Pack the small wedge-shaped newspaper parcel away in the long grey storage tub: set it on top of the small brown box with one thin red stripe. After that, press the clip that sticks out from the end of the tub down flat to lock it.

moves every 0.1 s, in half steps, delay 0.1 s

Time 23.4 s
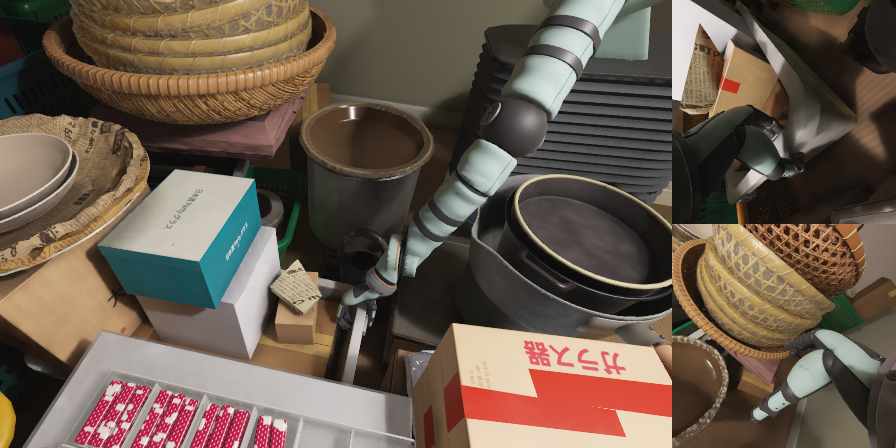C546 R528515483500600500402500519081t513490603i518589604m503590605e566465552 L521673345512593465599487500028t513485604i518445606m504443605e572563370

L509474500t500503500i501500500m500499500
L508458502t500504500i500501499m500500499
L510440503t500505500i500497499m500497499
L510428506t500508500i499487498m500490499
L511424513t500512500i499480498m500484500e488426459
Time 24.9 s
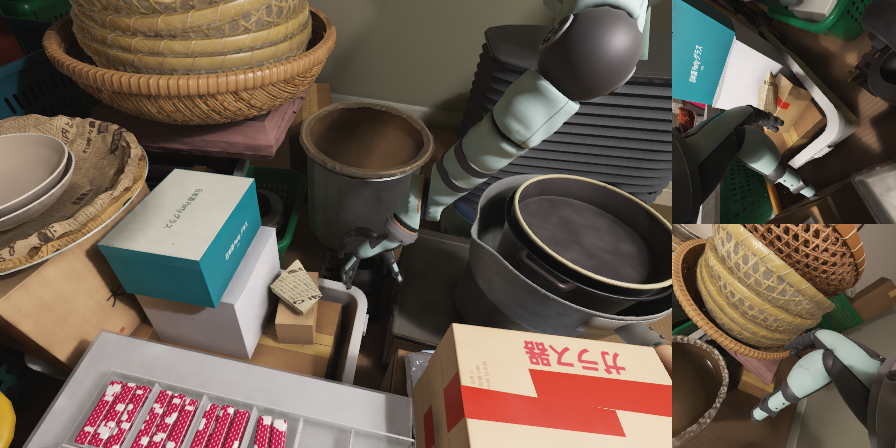C546 R528515483500600500402500519081t513490603i518589604m503590605e566465552 L526641352513593465599486501081t513511603i518411604m504410605e571530350

hold
L498496499
hold
hold
hold
hold
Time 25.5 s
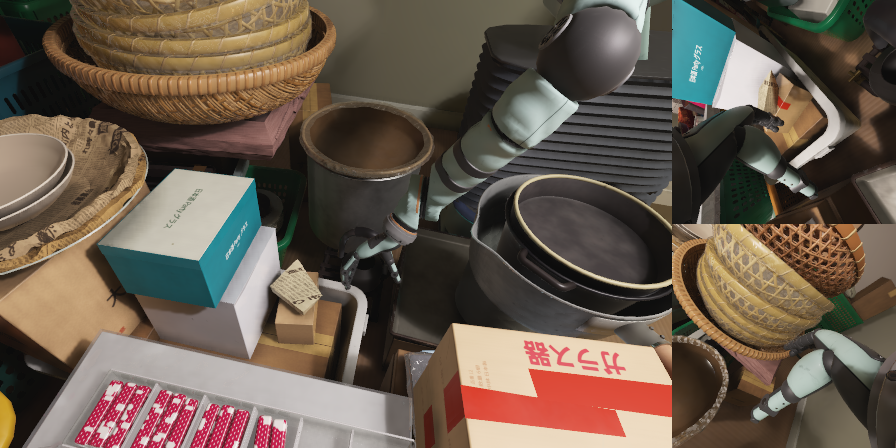C546 R528515483500600500402500519081t513490603i518589604m503590605e566465552 L525641352513593465599486501081t513511603i518411604m504410605e570530350

hold
hold
hold
hold
hold
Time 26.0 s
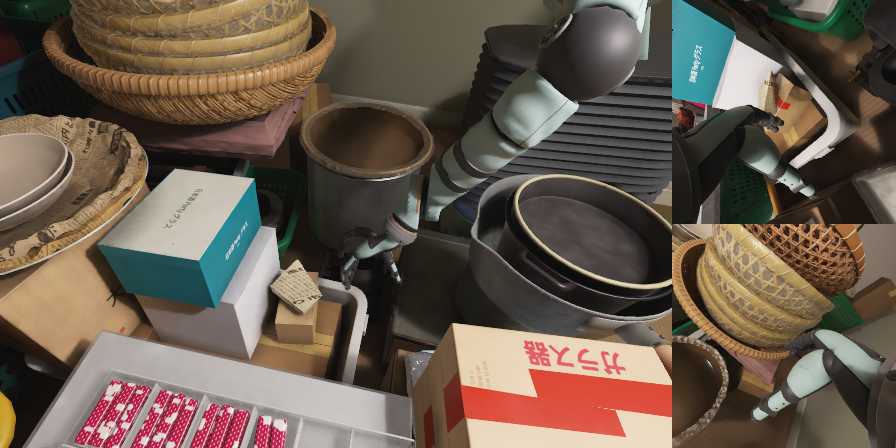C546 R528515483500600500402500519081t513490603i518589604m503590605e566465552 L525641352513593465599486501081t513511603i518411604m504410605e570530350

done
